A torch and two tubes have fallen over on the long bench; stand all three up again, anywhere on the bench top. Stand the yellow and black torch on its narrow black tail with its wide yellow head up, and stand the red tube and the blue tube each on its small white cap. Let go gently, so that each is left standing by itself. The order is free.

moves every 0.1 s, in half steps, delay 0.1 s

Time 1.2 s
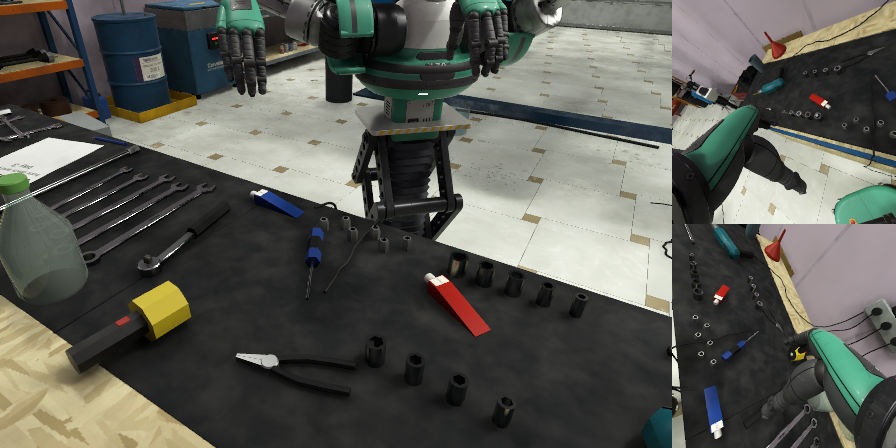C533 R463551449500600500521500402096t515488623i521606624m504606625r487607622l472604602e433521551 L556545459500600499478501598096t515512623i521394624m504394625r487393622l472396602e634507502

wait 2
Ri501500500r500489501l500498501
Ri502500500m501500500r500458494l502476507
Rm502500500r502436467l506446496
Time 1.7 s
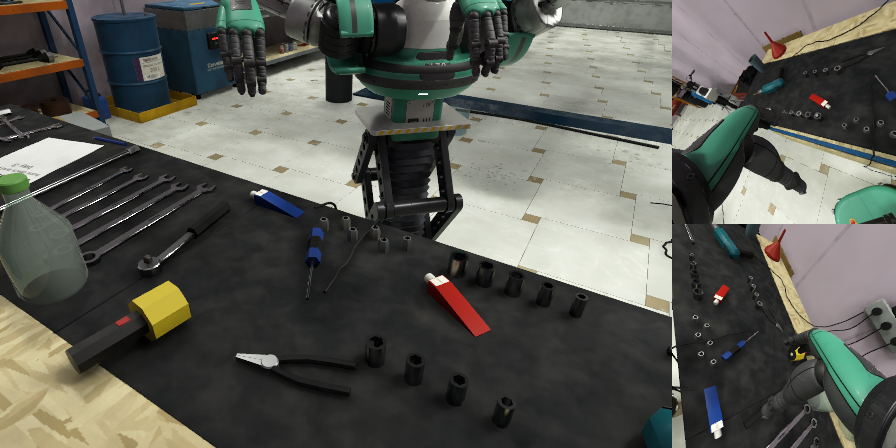C533 R463551449500600500521500402096t515488623i521606624m504606625r487605622l472604602e433521551 L556545459500600499478501598096t515512623i521394624m504394625r487393622l472396602e634507502

Rm502500500r503448447l507438468
Ri501500500r502476454l504461454
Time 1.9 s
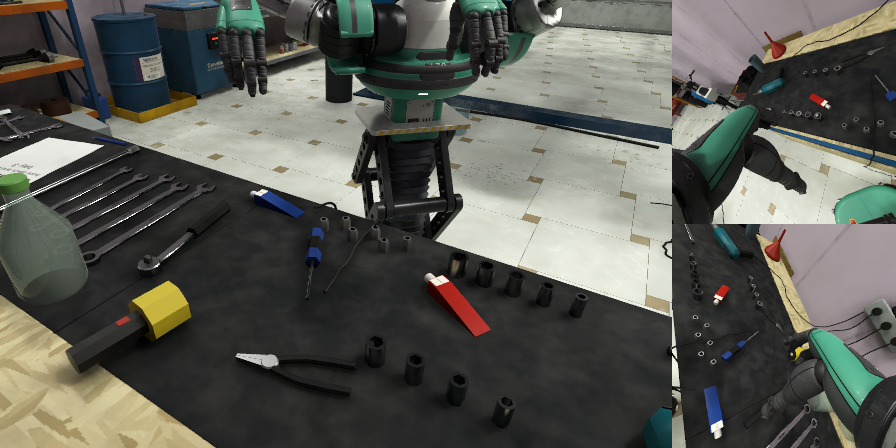C533 R463551449500600500521500402096t515488623i523605624m505606625r488565615l474579609e433521551 L556545459500600499478501598096t515512623i521394624m504394625r487393622l472396602e634507502

Rr501496475l502487462
Rr500500493l500501483
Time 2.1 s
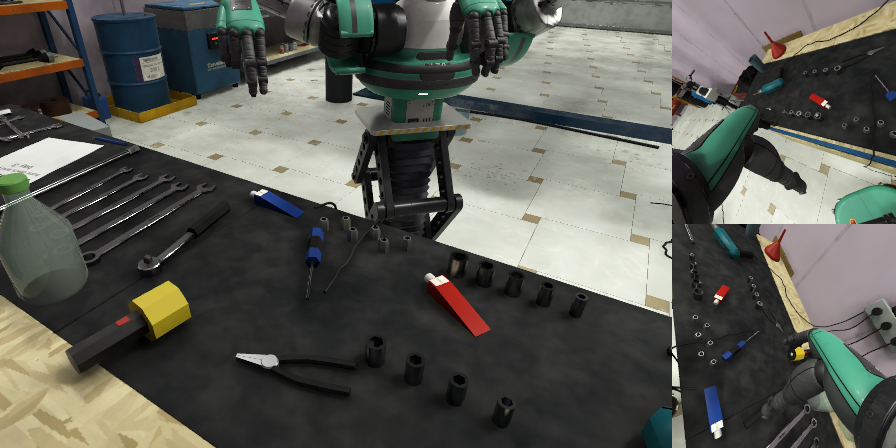C533 R463551449500600500521500402096t515488623i523606624m506606625r490540575l478538578e433521551 L556545459500600499478501598096t515512623i521394624m504394625r487393622l472396602e634507502

Ri500498501r500500496
R508506494500502496500t500506501i500491501m500494500l501500498
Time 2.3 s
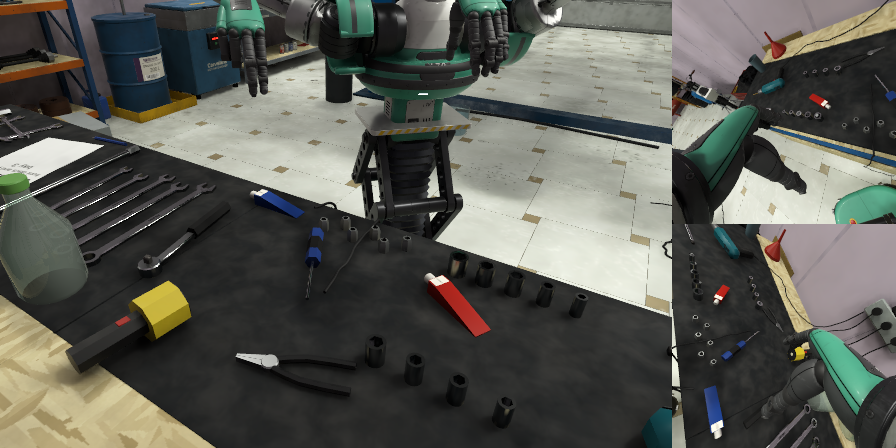C533 R463551449500600500521500402096t515488623i524605624m506606625r490540568l478539562e433521551 L556545459500600499478501598096t515512623i521394624m504394625r487393622l472396602e634507502

R520514486502504488500t500511501i500486501m500488500r500500499
R538530470506508478500t500511501i500488500m500488500
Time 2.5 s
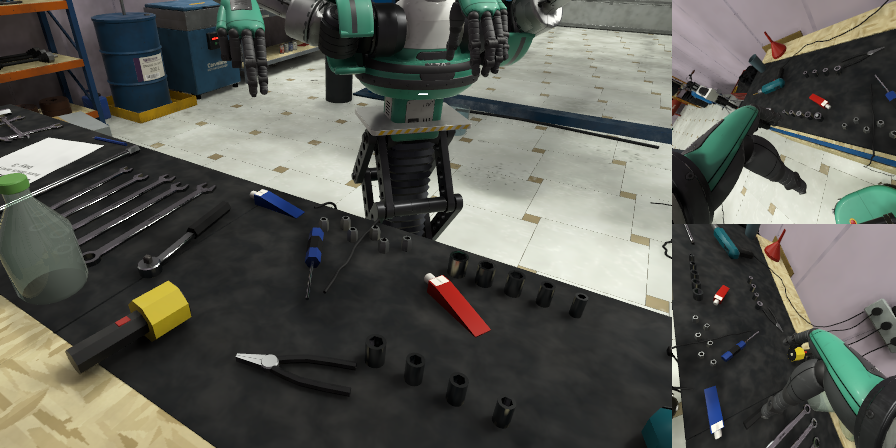C533 R463551448501600500521499402096t515489623i524602625m506605625r490540566l478539561e433521551 L556545459500600499478501598096t515512623i521394624m504394625r487393622l472396602e634507502

R556542452508512470500t500512500i500490499m500488500
R572552440510516468500t500513500i500489500m500488500
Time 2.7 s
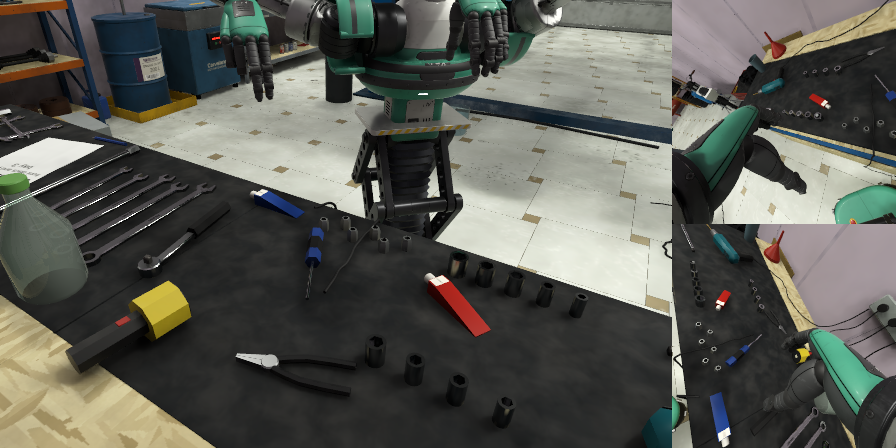C533 R467554446508600501518500402082t515497624i524592626m506596625r490540566l479539560e432522548 L556545459500600499478501598096t515512623i521394624m504394625r487393622l472396602e634507502

R580554434512518470500t500512500i500495500m500488500
R584554434512520478500t500506500i500495500m500495500
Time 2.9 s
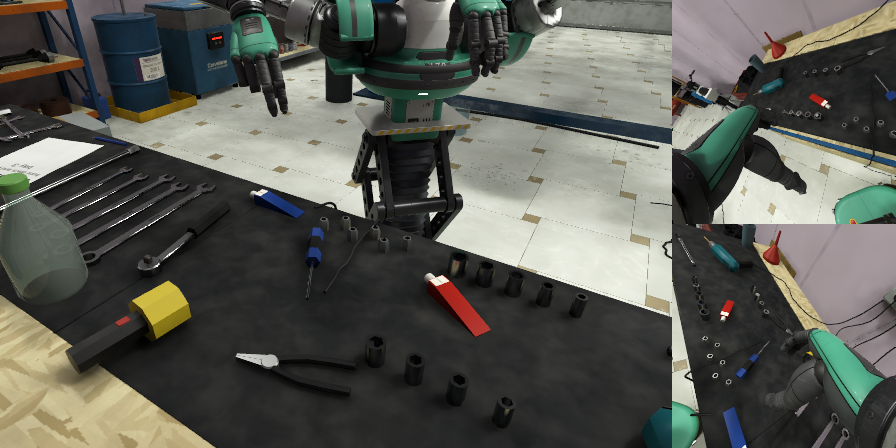C533 R475559440520598504513502401069t515504624i523586625m506589625r490540566l479539560e431523540 L556545459500600499478501598096t515512623i521394624m504394625r487393622l472396602e634507502

R586552434512522484500t500501500i500499500
R582548438512522490500t500507500i500494500m500497500r500500499l500500499
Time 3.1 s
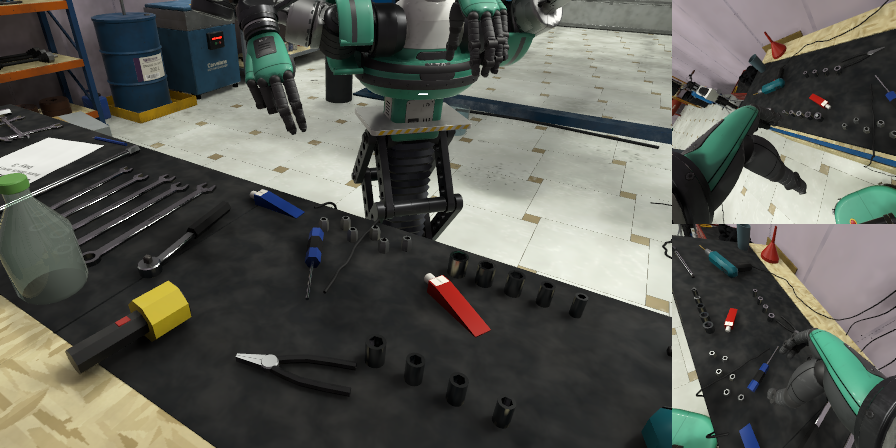C533 R483565433528596508507506400058t515510624i523584625m506583625r490540566l479539560e430527529 L556545459500600499478501598096t515512623i521394624m504394625r487393622l472396602e634507502

R576544440510524496500t500502500i500499500m500498500r500500499
R574540442510526500500t500506500i500497500m500496500e548644374
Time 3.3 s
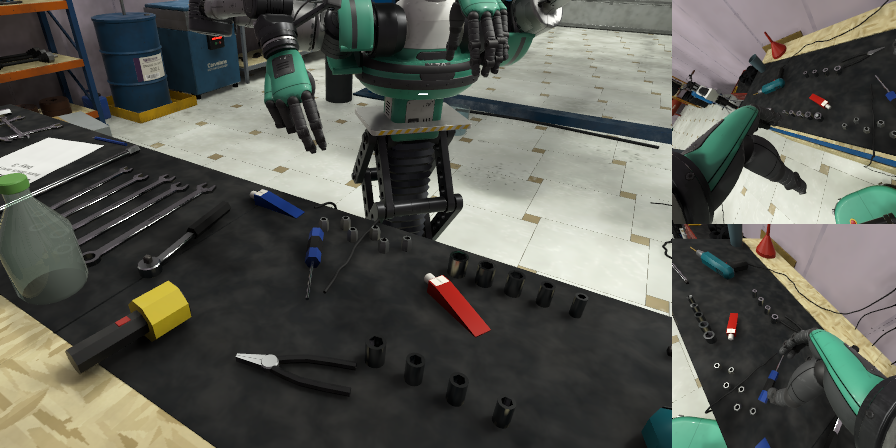C533 R492570427533594510500511401057t515511624i523582625m506583625r490540566l479539560e430537517 L556545459500600499478501598096t515512623i521394624m504394625r487393622l472396602e634507502

R580542440510530504500t500498500i500502500m501500500r500500501e574620376
R590542438510532510500i500501500r500500501e592584380
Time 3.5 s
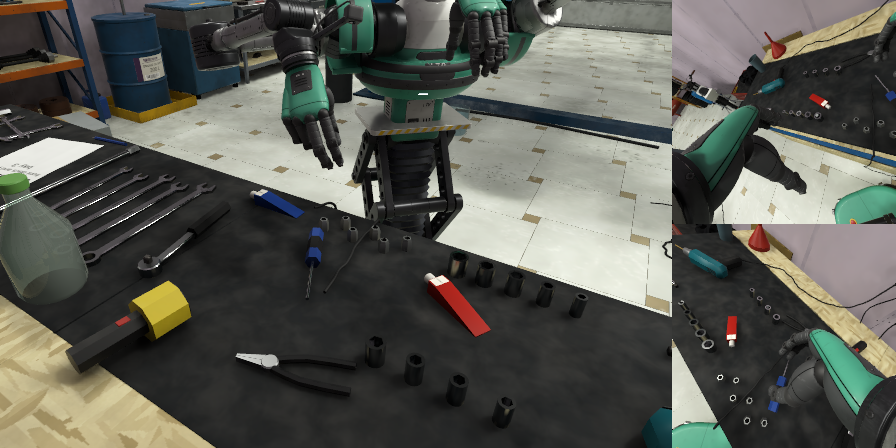C533 R499575421535593511491515402052t515514624i523580625m506581625r490540565l479539559e434553504 L556545459500600499478501598096t515512623i521394624m504394625r487393622l472396602e634507502

R594544438510534514500m500501500e602554388
R592540442508536518500t500499500e604530402
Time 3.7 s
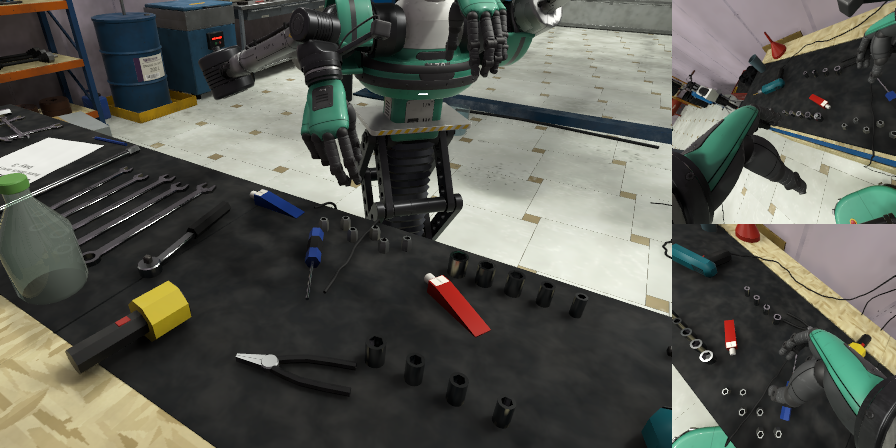C533 R508579415534593511480519404053t515513624i523581625m507581625r490540566l479539559e443562492 L556545459500600499478501598096t515512623i521394624m504394625r487393622l472396602e634507502

R584540446506536520500
R576540450506536520500
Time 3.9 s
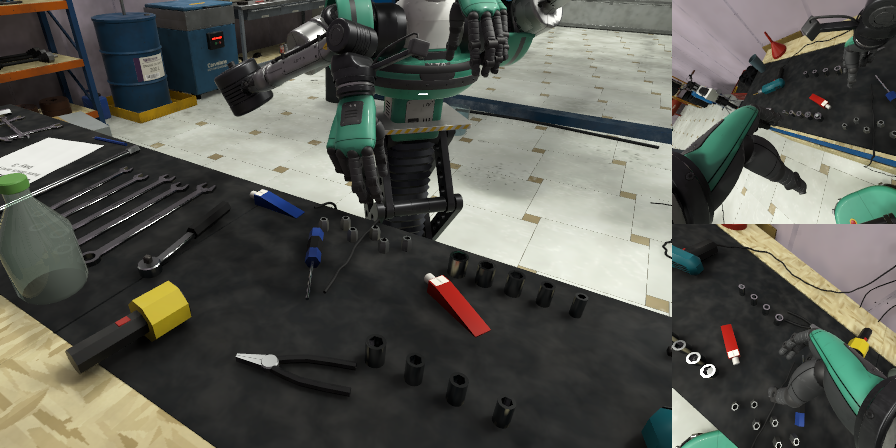C533 R517584409530595511467521408054t515512624i523581625m506581625r490540566l479539559e454565482 L556545459500600499478501598096t515512623i521394624m504394625r487393622l472396602e634507502

R570542456506536520500
R564542460504536522500
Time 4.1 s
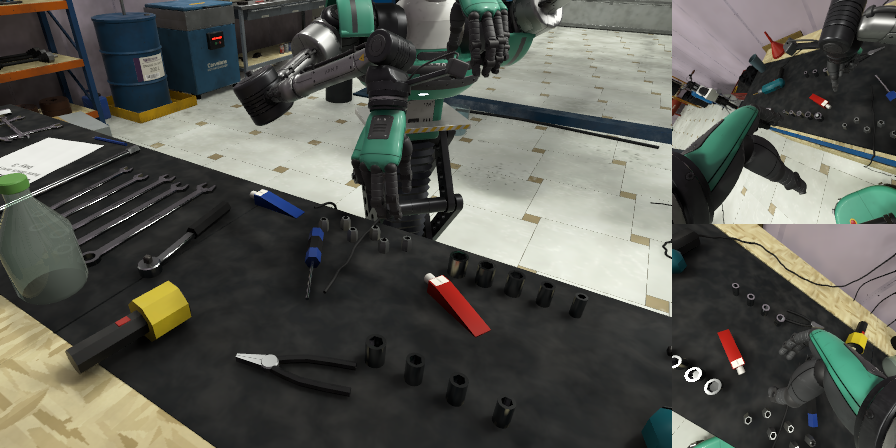C533 R525588403525596510454521414054t515512624i523581625m506581625r490540566l479539559e465567474 L556545459500600499478501598096t515512623i521394624m504394625r487393622l472396602e634507502

R558544462502536524500
R552548466502536524500
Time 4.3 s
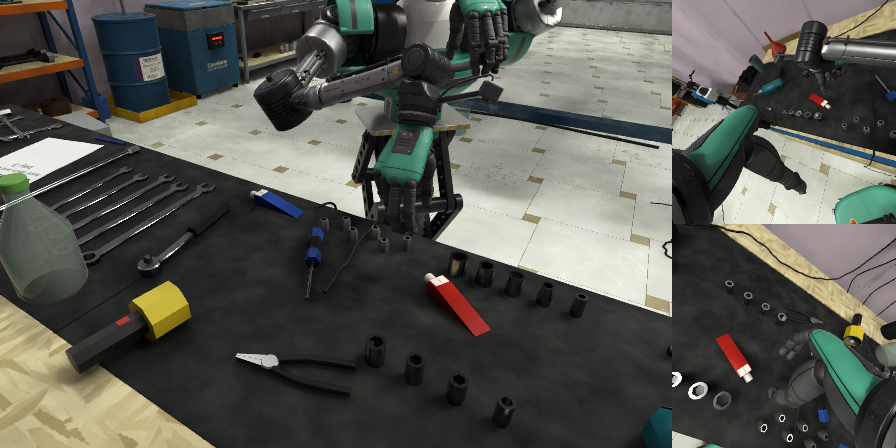C533 R532593399519598510442519421054t515512624i523581625m506581625r490540566l479539559e476567469 L556545459500600499478501598096t515512623i521394624m504394625r487393622l472396602e634507502

R548552470502536522500
R542554474500536522500
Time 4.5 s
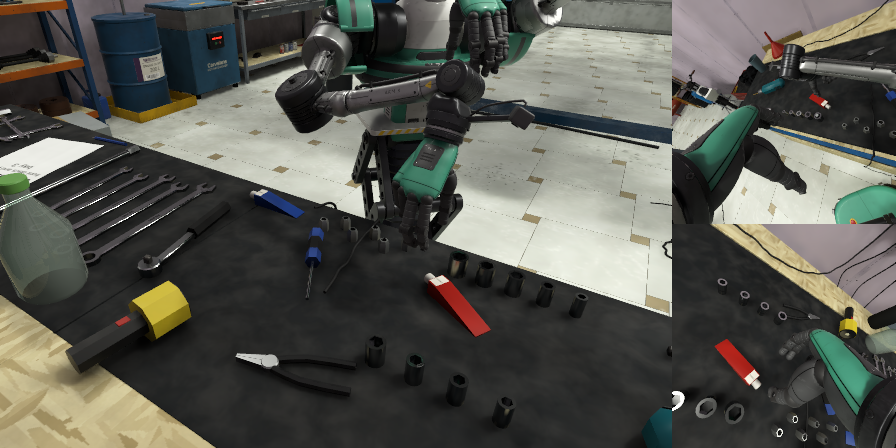C533 R537598396512599509431515429054t515512624i523581625m506581625r490540566l479539559e487567466 L556545459500600499478501598096t515512623i521394624m504394625r487393622l472396602e634507502

R534556478498534522500
R526552482498530520500
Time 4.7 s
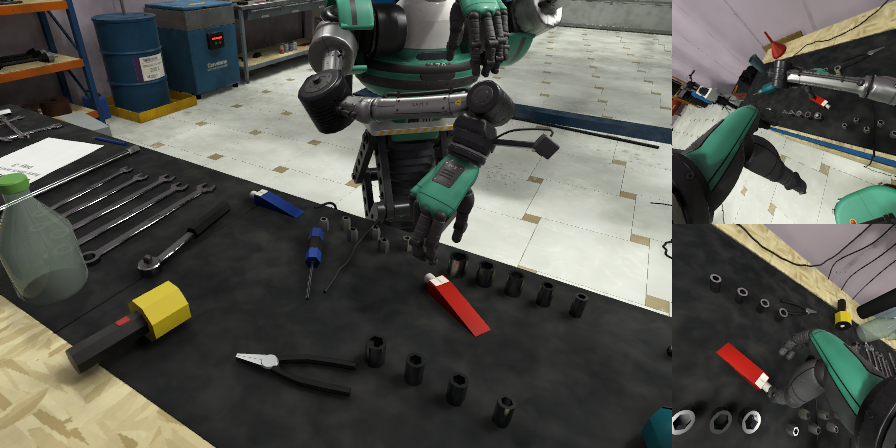C533 R541603393506599509422510438054t515512624i523581625m506581625r490540566l479539559e498566464 L556545459500600499478501598096t515512623i521394624m504394625r487393622l472396602e634507502

R516540488500522514500
R508526494498514508500
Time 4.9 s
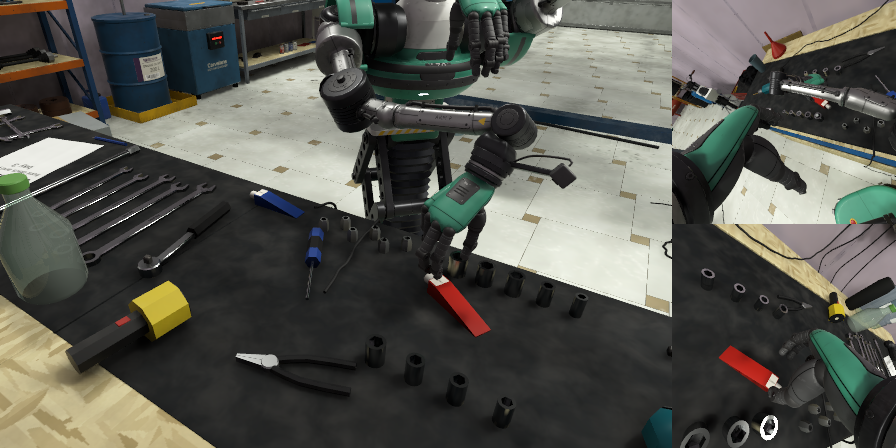C533 R544609391499600508415504447054t515512624i523581625m506581625r490540566l479539559e508565464 L556545459500600499478501598096t515512623i521394624m504394625r487393622l472396602e634507502

R502512498498506504500
hold
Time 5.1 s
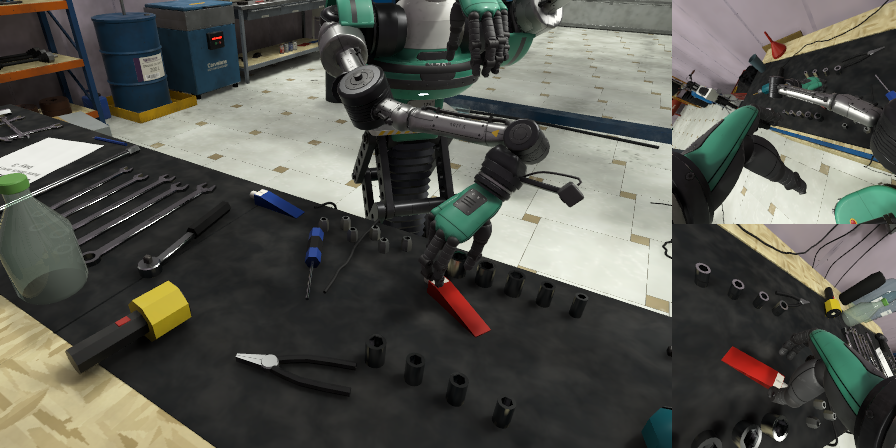C533 R545612390497600508412501452054t515512624i523581625m506581625r490540566l479539559e514564465 L556545459500600499478501598096t515512623i521394624m504394625r487393622l472396602e634507502

hold
R498498500500500500500
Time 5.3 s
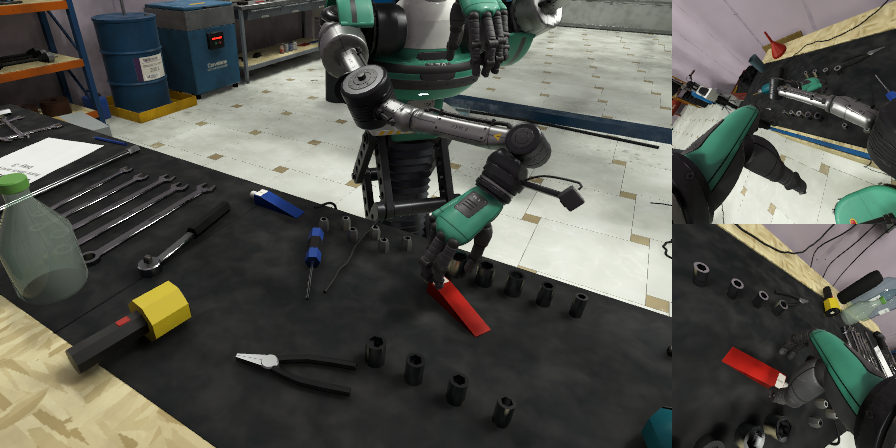C533 R545613390496600508412500453054t515512624i523581625m506581625r490540566l479539559e515564465 L556545459500600499478501598096t515512623i521394624m504394625r487393622l472396602e634507502

R502502498t500504500i500496500m500496500
R510510488t500506500i500497500m500497500r500500499
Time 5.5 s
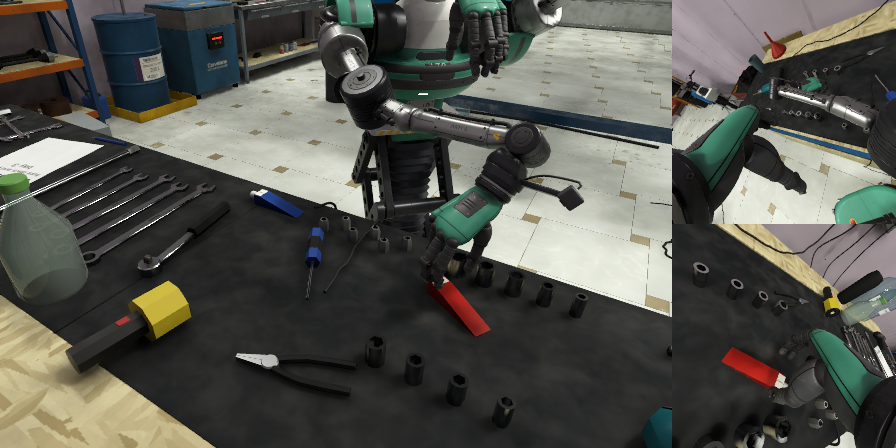C533 R545612390496600508412500453054t515512624i523581625m506581625r490540566l479539559e515564465 L556545459500600499478501598096t515512623i521394624m504394625r487393622l472396602e634507502

R516522484t500501500i500499500m500499500r500501500
R512536490t500504500i500498500m500498500
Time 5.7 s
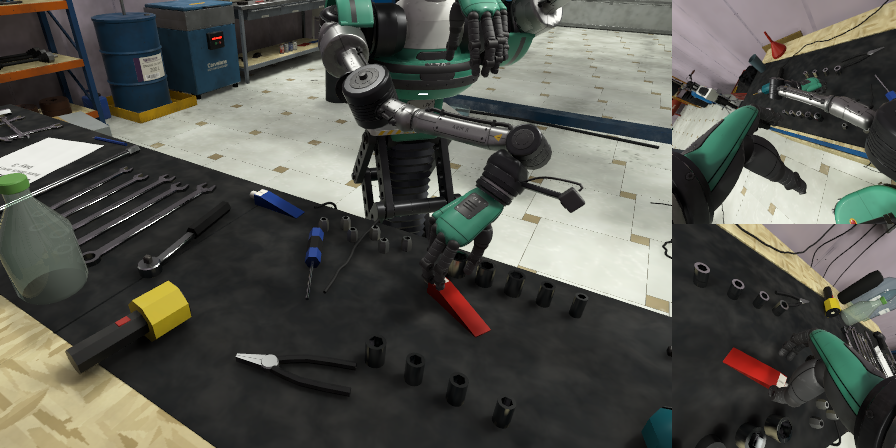C533 R546613389496600508412500453049t515515624i523579625m506579625r490540566l479539559e517563465 L556545459500600499478501598096t515512623i521394624m504394625r487393622l472396602e634507502

R506544496t501513498i500493499m500493498r500501498l500500498
R500548500t500501500i500499500m500499500r500499500l500500501
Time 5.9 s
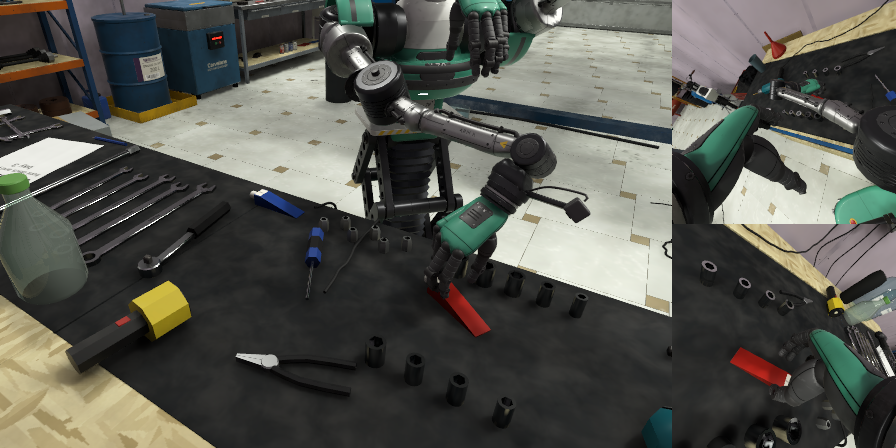C533 R547617388496600508412500453048t515516624i524579625m506579625r490540566l479539559e522563466 L556545459500600499478501598096t515512623i521394624m504394625r487393622l472396602e634507502

R500540500t500497500m500501500r500499500l500500501
R498530500m500503501r500500501
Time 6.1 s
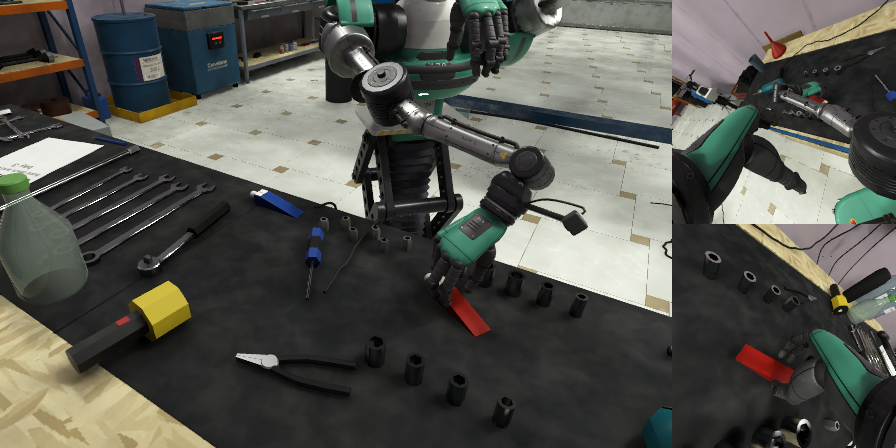C533 R547623388496600508412500453038t515522624i524575625m506575625r490540565l479539559e525564468 L556545459500600499478501598096t515512623i521394624m504394625r487393622l472396602e634507502

R502516500
R500508500500502500500
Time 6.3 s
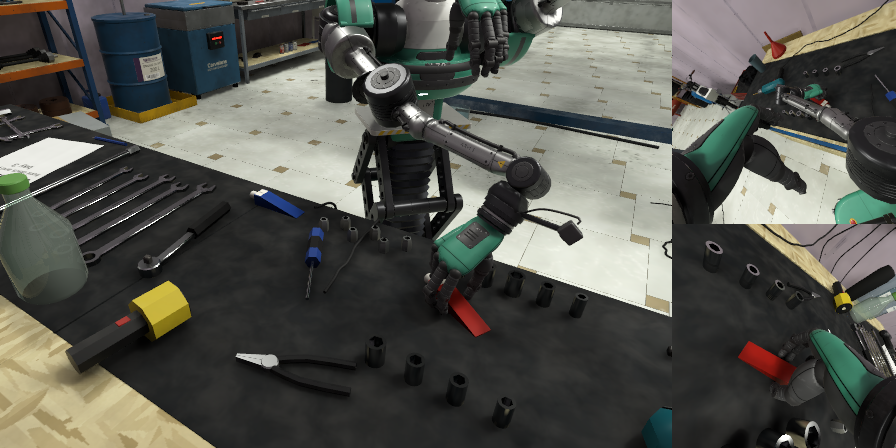C533 R547625388496600508412500453045t515518624i524577625m506577625r490540566l479539560e526564468 L556545459500600499478501598096t515512623i521394624m504394625r487393622l472396602e634507502

hold
hold
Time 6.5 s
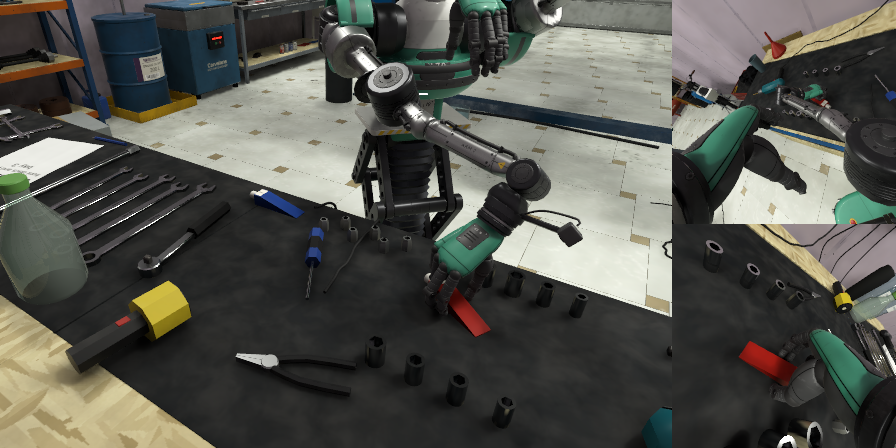C533 R547625388496600507412499453046t515517624i523577625m506578625r490540566l479539560e527564469 L556545459500600499478501598096t515512623i521394624m504394625r487393622l472396602e634507502

hold
R500504500t500505500i501497500m500496500e490496498
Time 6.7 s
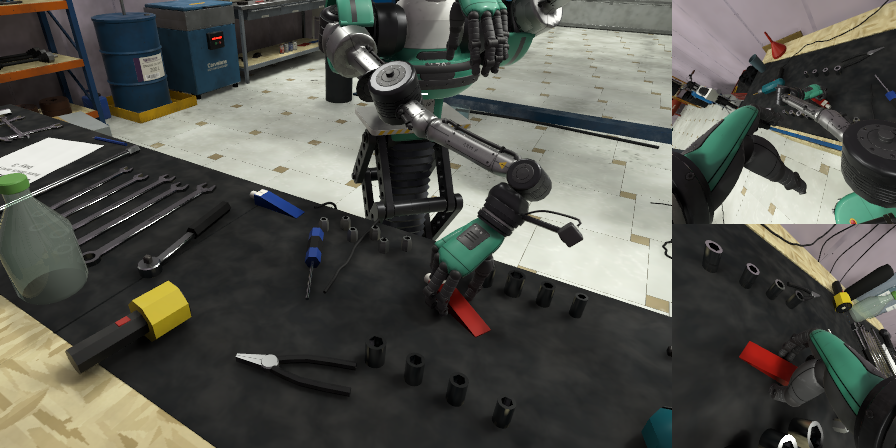C533 R547625388495600507411499454046t515516624i523577625m506578625r490540566l479539560e528563469 L556545459500600499478501598096t515512623i521394624m504394625r487393622l472396602e634507502

R500502502t500510500i501491500m500490500e488496494
Rt500512500i500489500m500488500e492498496
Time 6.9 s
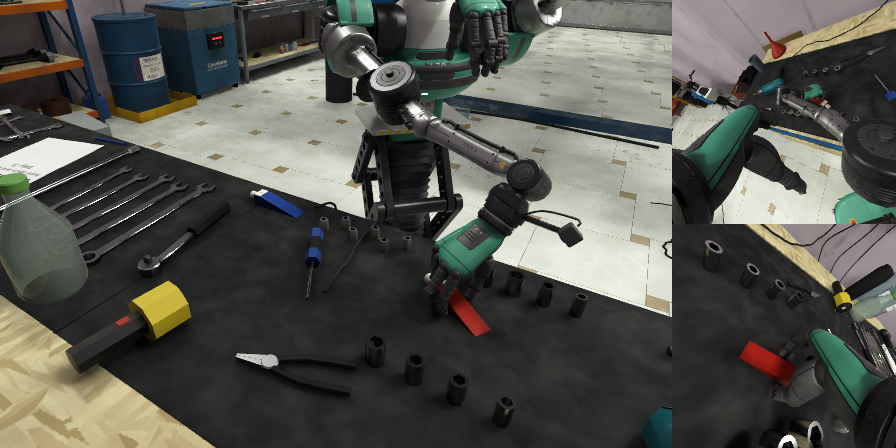C533 R547625388495600507411499454045t515517624i523577625m506577625r490540566l479539560e528563469 L556545459500600499478501598096t515512623i521394624m504394625r487393622l472396602e634507502

R500502500t500510500i500488500m500493500
Rt500498500i500495500m500499500
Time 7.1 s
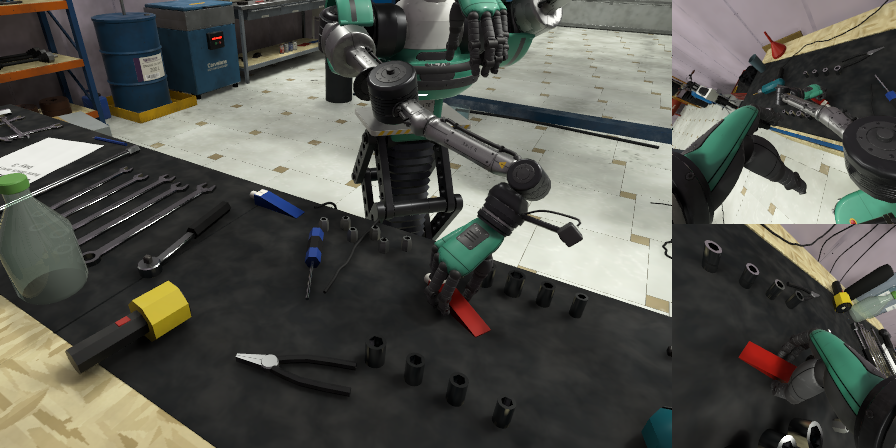C533 R547625388495600507411499454031t515524624i524571625m506569626r490540566l479539560e527563468 L556545459500600499478501598096t515512623i521394624m504394625r487393622l472396602e634507502

Rt500501499i500500499m500498499
Rt501506498i499499499m500496498r500500499l500500499
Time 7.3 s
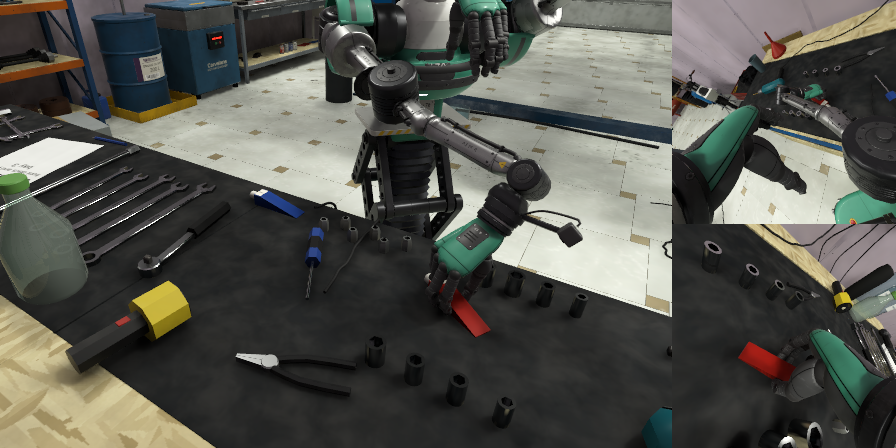C533 R547625388496600507411499454029t515524625i524568626m506568626r490540566l479539560e527563468 L556545459500600499478501598096t515512623i521394624m504394625r487393622l472396602e634507502

R502500502t501512497i499497499m500494498r500500497l501500497
R500490502t501513497i499495499m500494498
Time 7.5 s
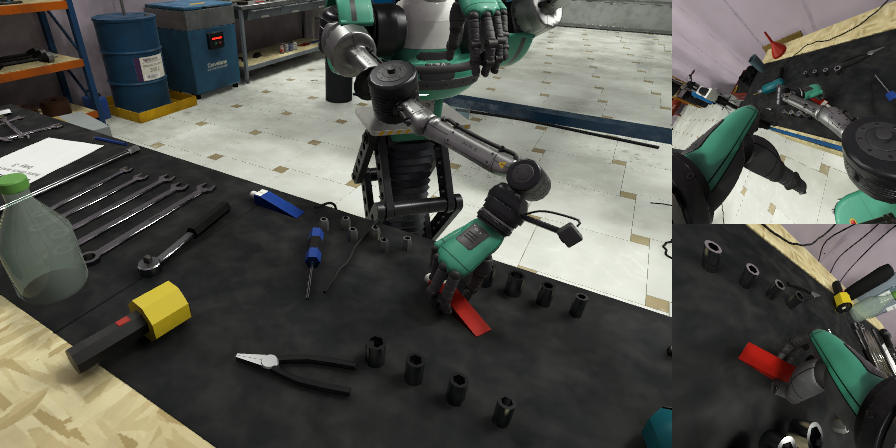C533 R547625388496600507411500454029t515524624i524569625m506568625r490540566l478539560e527563468 L556545459500600499478501598096t515512623i521394624m504394625r487393622l472396602e634507502

R500478502500498498500t501511498r500500497
R504460498492494496500t500510498m500494498r500500497l501500497
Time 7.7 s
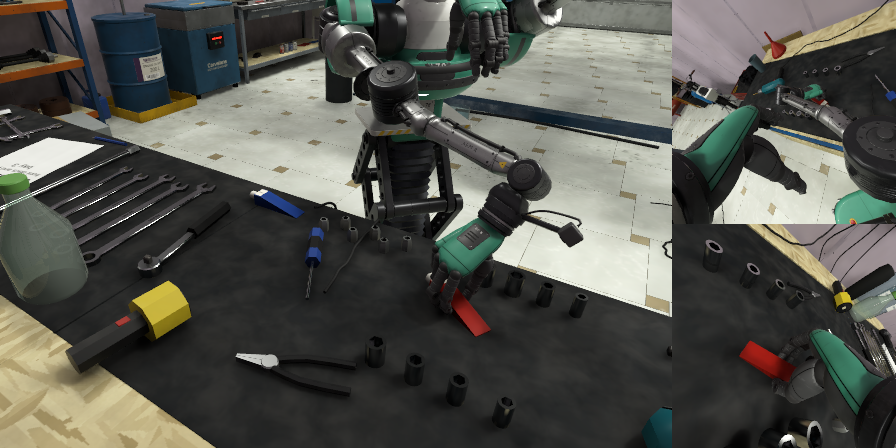C533 R547625388496600508411500454027t515526624i523568625m506568625r490540564l479539558e526563468 L556545459500600499478500598096t515512623i521394624m504394625r487393622l472396602e634507502

R508452494486490492500
R512454492478488488500r500500497
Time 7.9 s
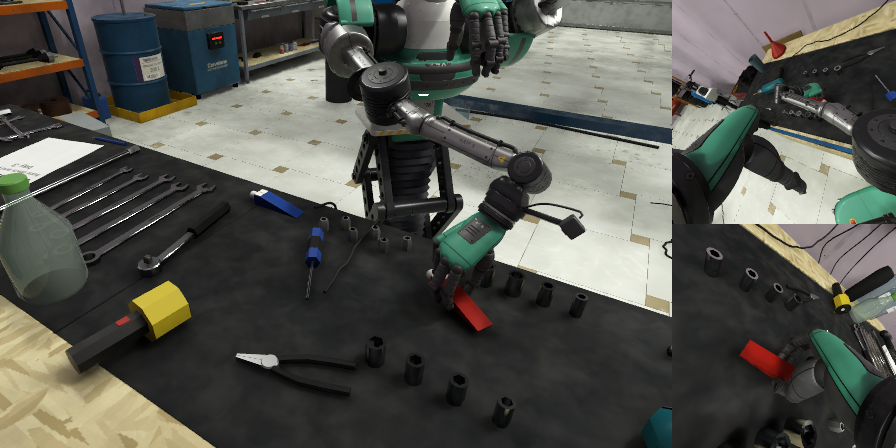C533 R548621388497600506412500452027t516527624i523568625m506568625r490540562l479539556e521563466 L556545459500600499478500598096t515512623i521394624m504394625r487393622l472396602e634507502

R514462492474484484500r500500497l500500498
R516472494472482480500
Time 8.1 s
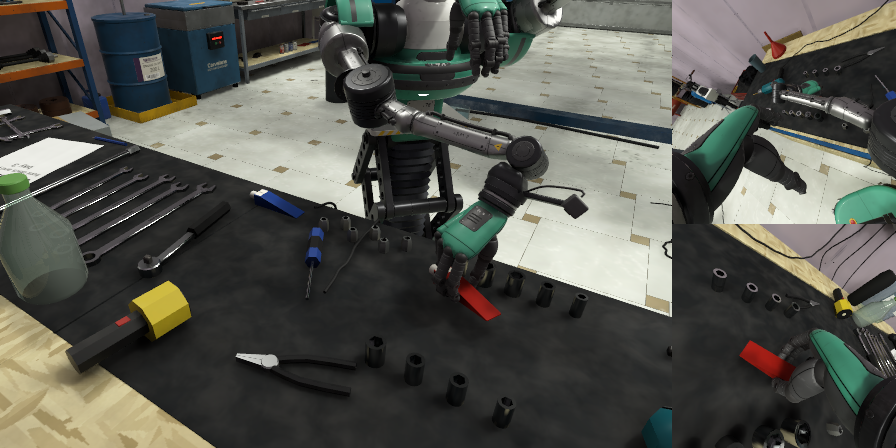C533 R549616386501600498414500448026t515527624i523568625m506567625r490540561l479539555e514564465 L556545459500600499478501598096t515512623i521394624m504394625r487393622l472396602e634507502

R516478494474480478500
R514480494474480478500r500501498l500501498
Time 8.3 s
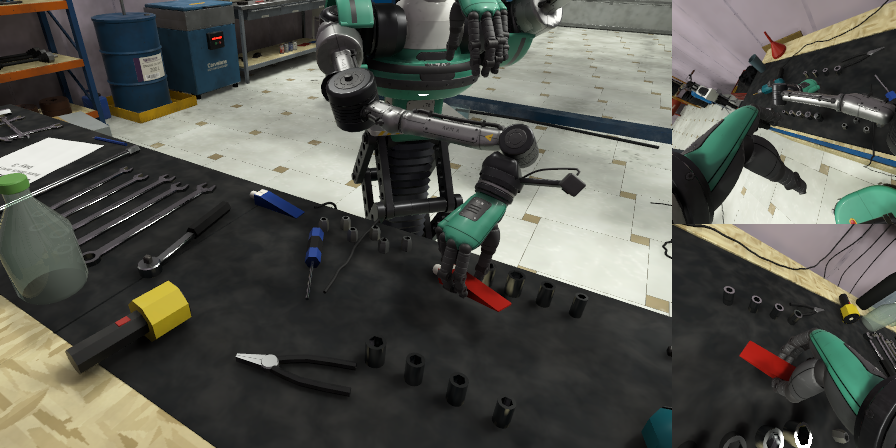C533 R551613385507599489418500443026t515527624i523568625m506567625r491540559l479539554e506566464 L556545459500600499478501598096t515512623i521394624m504394625r487393622l472396602e634507502

R512480494474480478500
R510482496474482478500
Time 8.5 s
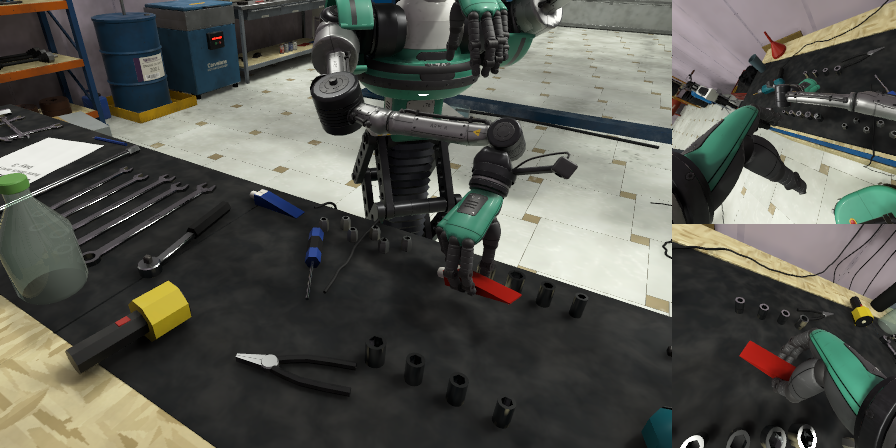C533 R553611384516597480422500437026t515527624i523568625m506567625r491540558l479539553e499568464 L556545459500600499478500598096t515512623i521394624m504394625r487393622l472396602e634507502

R508484496476482476500r499501499l500501499
R506486496476482476500
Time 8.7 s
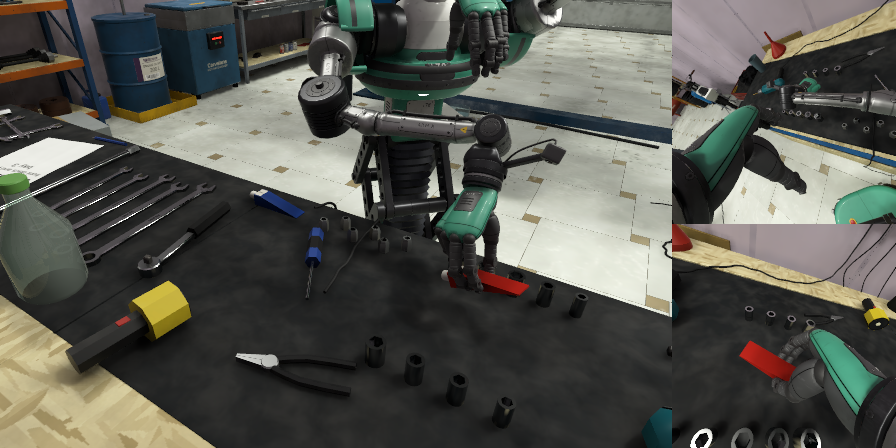C533 R554610383525593473426500432026t515527624i523568625m506567625r491541557l479540552e493569465 L556545459500600499478500598096t515512623i521394624m504394625r487393622l472396602e634507502

R506488496476480474500
R504488496478480474500r500502499l500501500
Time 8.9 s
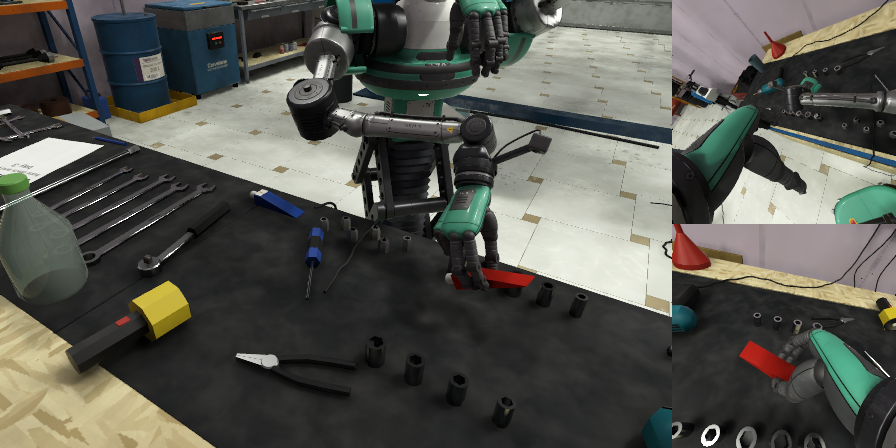C533 R555608383534588467431500428026t515527624i523568625m506567625r490541557l478541551e487571467 L556545459500600499478500598096t515512623i521394624m504394625r487393622l472396602e634507502

R502488494478480472500
R500490494480482472500
